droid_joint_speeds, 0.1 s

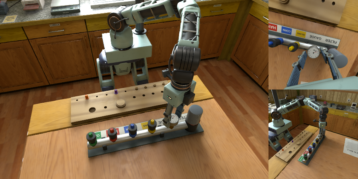R joints -49 65 -78 80 63 84 125, 597 95 109, 0 0 -100, -47 88 0, 58. Torso joints 353. Base. Camera 976 -139 694, -69 15 -71, 23 97 -2

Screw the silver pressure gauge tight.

[0.07, -0.24, 0.34, 0.02, -0.32, -0.24, -2.01, 0.58, 0.000, 0.000, 0.000, 0.00]
